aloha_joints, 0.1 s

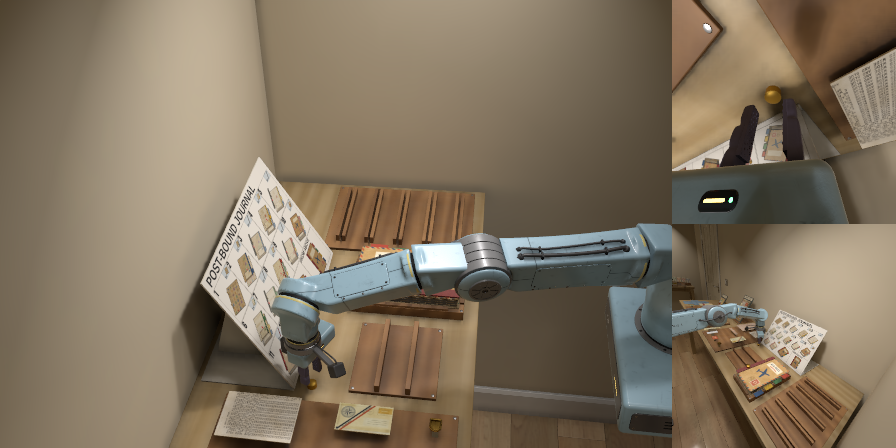R joints -17 80 -12 26 -13 89 9, 764 188 32, 0 1 -100, 40 92 1, 30. Torso joints 585. Base. Camera 455 1249 1240, 17 -78 -61, -98 -17 -5
[-0.299, 1.395, -0.209, 0.449, -0.233, 1.558, 0.154, 0.41, 0.585, 0.000, 0.000, 0.000]

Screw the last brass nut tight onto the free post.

[-0.296, 1.424, -0.204, 0.441, -0.225, 1.531, 0.165, 0.41, 0.585, 0.000, 0.000, 0.000]
